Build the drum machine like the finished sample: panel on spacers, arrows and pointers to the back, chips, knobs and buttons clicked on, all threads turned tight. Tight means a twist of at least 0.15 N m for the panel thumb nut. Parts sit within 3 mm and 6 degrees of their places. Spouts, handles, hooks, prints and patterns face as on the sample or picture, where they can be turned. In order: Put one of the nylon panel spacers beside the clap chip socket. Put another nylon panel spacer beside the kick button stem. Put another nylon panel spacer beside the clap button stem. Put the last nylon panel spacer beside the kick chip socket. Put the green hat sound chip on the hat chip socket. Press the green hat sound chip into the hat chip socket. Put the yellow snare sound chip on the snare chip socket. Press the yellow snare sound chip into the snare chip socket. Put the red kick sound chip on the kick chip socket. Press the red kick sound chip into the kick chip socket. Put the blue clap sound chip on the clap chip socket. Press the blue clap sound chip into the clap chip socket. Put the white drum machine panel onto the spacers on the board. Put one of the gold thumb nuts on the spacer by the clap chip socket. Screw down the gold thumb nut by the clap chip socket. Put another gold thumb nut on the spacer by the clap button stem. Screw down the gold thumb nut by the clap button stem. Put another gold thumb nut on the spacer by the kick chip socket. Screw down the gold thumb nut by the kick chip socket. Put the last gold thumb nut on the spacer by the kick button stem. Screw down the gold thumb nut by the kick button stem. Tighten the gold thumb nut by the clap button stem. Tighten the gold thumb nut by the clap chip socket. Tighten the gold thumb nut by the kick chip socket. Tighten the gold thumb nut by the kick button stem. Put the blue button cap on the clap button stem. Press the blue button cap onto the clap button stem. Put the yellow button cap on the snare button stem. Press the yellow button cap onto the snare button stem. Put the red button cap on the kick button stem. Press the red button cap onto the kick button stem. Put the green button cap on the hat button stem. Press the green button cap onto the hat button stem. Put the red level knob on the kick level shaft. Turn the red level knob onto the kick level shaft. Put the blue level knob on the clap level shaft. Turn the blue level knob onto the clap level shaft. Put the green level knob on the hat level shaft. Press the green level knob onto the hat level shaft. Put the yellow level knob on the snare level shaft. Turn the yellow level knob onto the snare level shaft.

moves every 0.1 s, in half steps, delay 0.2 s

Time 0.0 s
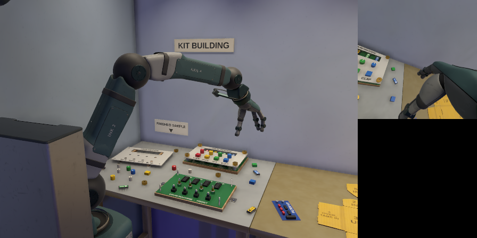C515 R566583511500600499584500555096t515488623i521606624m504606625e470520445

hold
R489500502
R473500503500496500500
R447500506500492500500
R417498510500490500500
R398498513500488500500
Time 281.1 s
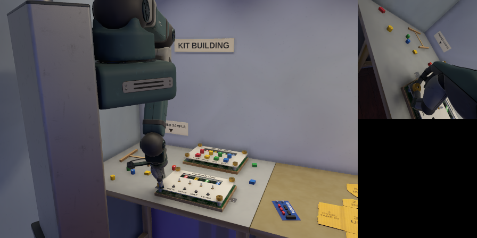C515 R483630492509600500505499600007t511531607i518561608m507545563e486496496

R503502495500524514500t511525482i505475483
R503502495501524516500
R503502495501524516500
R503502495501522516500
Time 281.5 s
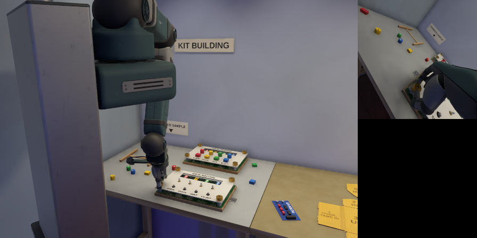C515 R483630492500600501519499598007t514531607i519561608m507545563e487496496

R503502495502522514500
R503502495502524514500
R502502494504524515500
R501502496504524515500
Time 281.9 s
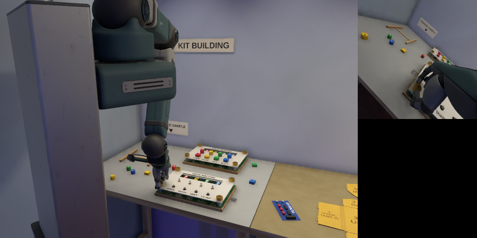C515 R483630492490599505535499594007t514531608i519561608m507545563e489498496

R501502496504522515500t510525481
R501500496506522516500
R501500496506522516500
R501500496508522516500
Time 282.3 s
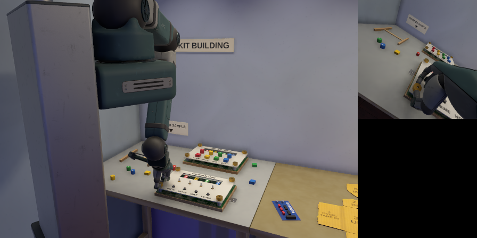C515 R482630492479597514551499586007t513532608i519562608m507545563e490500495

R501500496508522516500
R500500497507518515500
R500500497
R500500497500504503500t512526480
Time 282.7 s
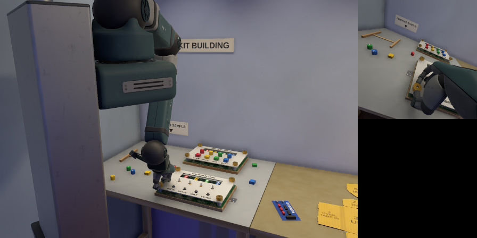C515 R482630492472593523563499578007t512532608i519562608m507545563e490504494

hold
hold
R500500500500500500500
hold
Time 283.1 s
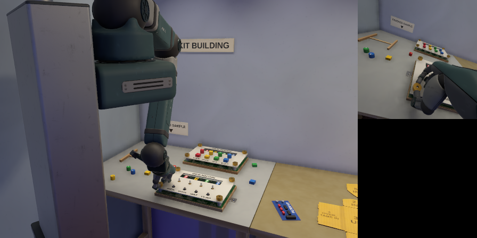C515 R482630492472593525563499577007t512532608i519562608m507545563e491504494

hold
hold
R500500500500500500500
Rt512526480i504476484
hold
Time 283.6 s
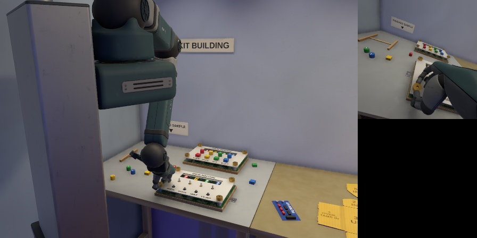C515 R482630492472593525563498578006t513532608i519561608m507545563e491505494

hold
Rt511522486i503481489
R500500500498504503500t504508496i500493497
R500498497495506507500t500499500i500501500
Rt500497500i501503500
Rt500495500i501504500
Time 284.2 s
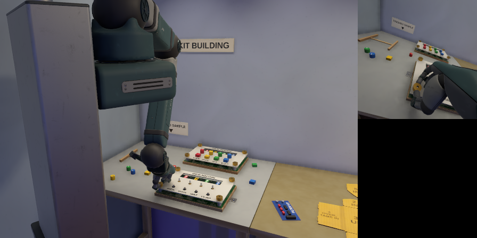C515 R482630492472593525564499577007t513532608i518563609m507545563e490504494

Rt501489499i499510499m500499505
Rt502492499i498509499m500499506
Rt503496499i498505499m500500506
Rm500500506
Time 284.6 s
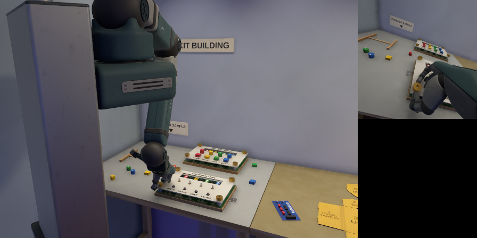C515 R482630492471593524564500577021t514522607i518572608m507544567e491504494

Rm500499505
R500498500t501500500i500499500
R500492500
R500482500m500500501
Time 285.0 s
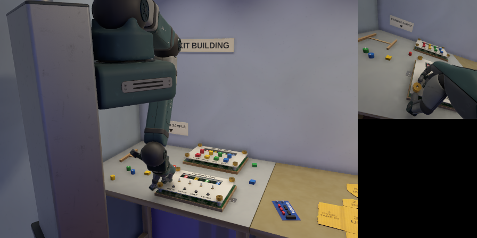C515 R482630492471593524564500577021t516522606i517572607m507543573e491504494

R500466500
R500454500
R500460500
R500474500
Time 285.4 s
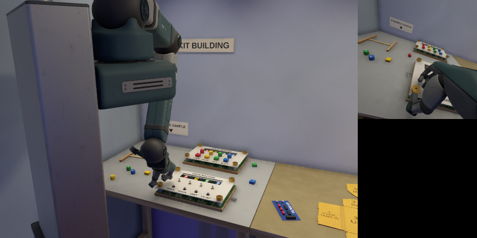C515 R482624492471593524564500577021t516522606i517572607m507543574e491497495

R500486500
hold
hold
hold
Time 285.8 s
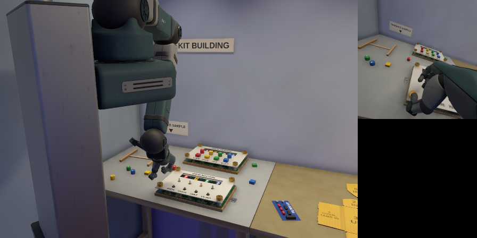C515 R482619492471593524564500576021t516522606i517572607m507543574e491494496

Rt500500501i499501502
Rt501495508i498508510
Rt503483516i498520516
Rt500472515i499526513
Rt500474508i501520506
Rt498482501i501513500
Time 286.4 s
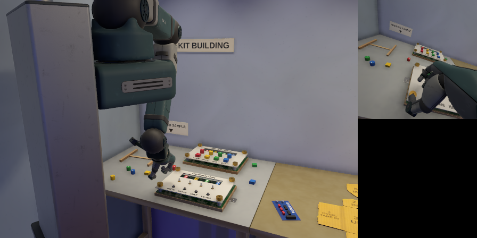C515 R482619492471593524564500577048t518505622i514593624m507543574e491494496

Rt498492499
hold
hold
R503498500t500501501i500498501
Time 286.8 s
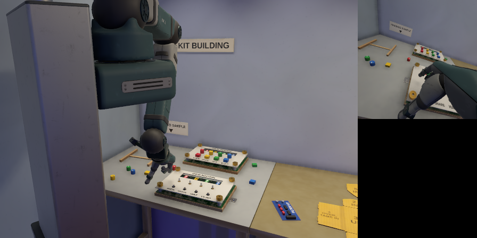C515 R482619492471593524564500577072t515488623i515605624m507543574e491494496

R512492501500500497500t500511502i500482502
R527484504498502496500t500511501i500483501
R555484512494506491500t500513501i500487500
R583490517493506485500i500490500
R598496520492506484500i500487500
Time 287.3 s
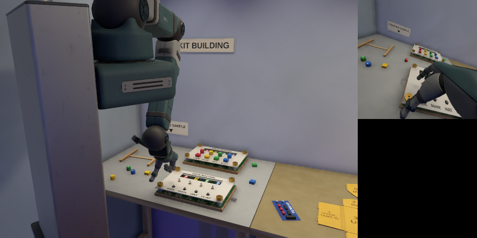C515 R489617493475594523566499575052t516499626i515588625m507543574e497489494

R603498521490506483500t500503498
R604498522490504483500t500507499i500495500
R604498519489502485500t500510500i500499500
R604498519488500486500t500511500
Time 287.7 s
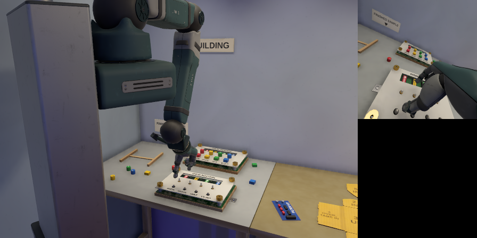C515 R513617499489598516568496573037t516508624i515576625m507543574e512482488

R604498519486498485500t500505500i501493499
R604498519486496485500t501520497i503477495m500500498
R605498520488494486500t500504499i500496499m499500500
R605500520488492486500t499500500i498509501
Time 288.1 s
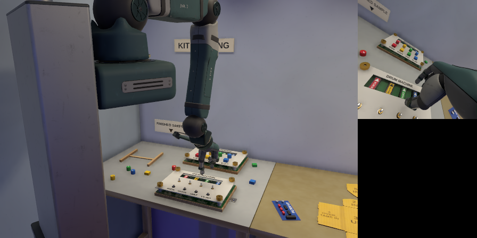C515 R533617502497600508567496574022t516519624i517567624m507543574e522477481

R604500519486492488500m500500501
R603502521486490488500i499507501
R601508520486490488500
R587530515490492490500t500499500
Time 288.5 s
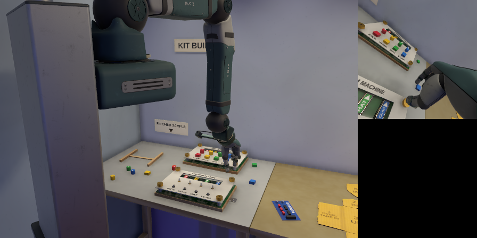C515 R555617507507600497562498579025t515519624i515575625m506543574e529477475

R570552512491492491500
R539554508
R515542503
R503522500
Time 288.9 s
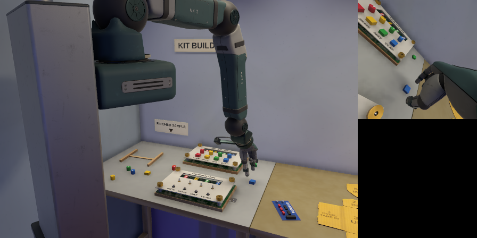C515 R570626510512599491557500582026t515518624i515575625m506543574e533488472

R500506497500500500500
hold
hold
hold
R503504507t500505500i500496500
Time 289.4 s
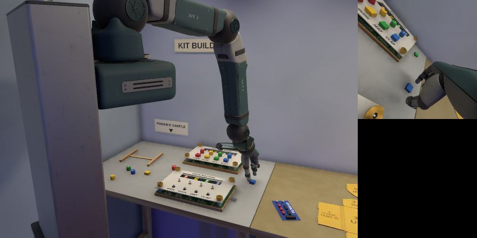C515 R571629510512599491557500582026t515518624i515575625m506543574e533491472

R506510512
R508520510500498500500i500495500
R504526508t500504500i500496500
R502524504i500496500
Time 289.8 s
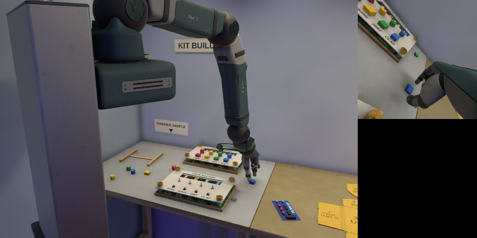C515 R572631511513599491557500582020t515523624i515571625m506543574e533494472

R502516501t500504500i500495500
R500508500t500504500
Rt500504500i500495500
Rt500504500i500495500
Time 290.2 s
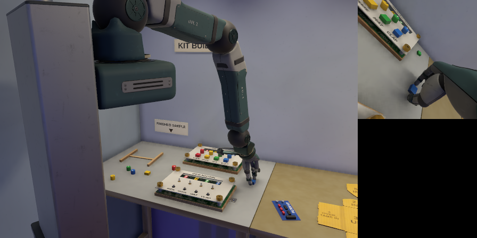C515 R572635512513599491557500582013t515527624i515566625m506543574e532498471

Rt500504500i500495500
Rt500504500i501495500
Rt500502499i500497499
Rt500506498i501493498m500500498
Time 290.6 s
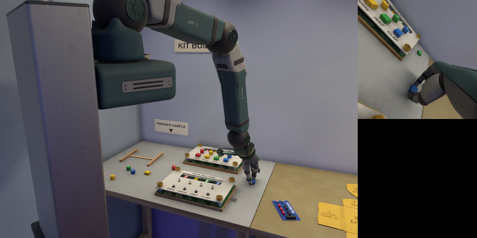C515 R572635512513599491557500582008t515530625i515562626m506543574e532498471

Rt501511497i502489496m500500497
Rm500500497
Rt501512497i502489497m500500497
R501498498m500500497
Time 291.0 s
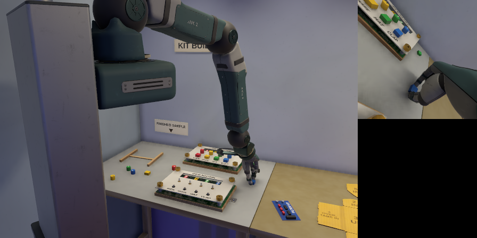C515 R572635512513599491557500582007t515530624i516561625m507544571e532498471

R501486498m500500497
R498468499i501489496m500500497
R489446492
R474432482500498500500m500500497
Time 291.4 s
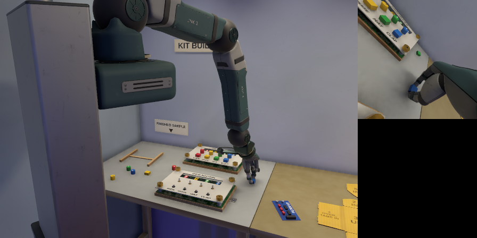C515 R572631512513599491557500582007t515531624i516561626m507544568e532495472

R454444465498496499500
R435466449498496499500m500500497
R424486441498494499500
R419496441498494499500
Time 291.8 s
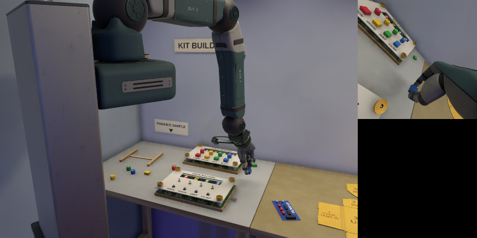C515 R563620505514599491555500584007t515531624i516561625m507544565e532481473

R419502441498494499500m500501499
R419502441498494499500
R419502441497492500500
R419502441497492500500
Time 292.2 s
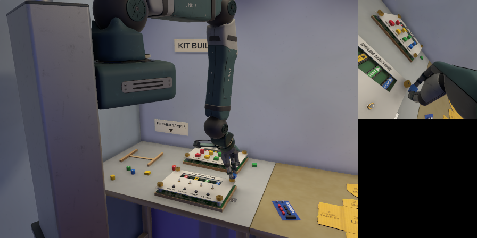C515 R545619492516598491551500586007t515531624i516561625m507545563e530479474

R423504443498492499500
R429508448498492499500
R450514463498494499500
R472518478
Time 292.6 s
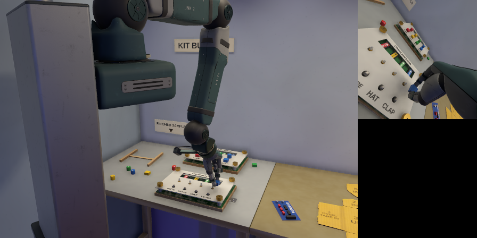C515 R529620479517598491545501589007t515531624i516561625m507545563e528483477

R487512491
hold
hold
hold
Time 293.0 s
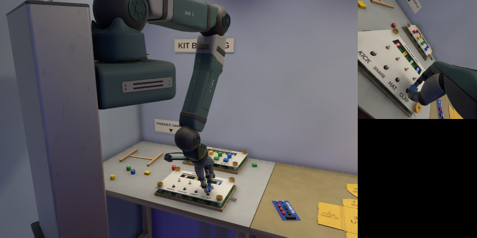C515 R525623476517598491544501590007t515531624i516561625m507545563e527487478

R500500500500500500500
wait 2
R499504502498496499500
R498508503497492498500
R499508502497494498500
R502506501
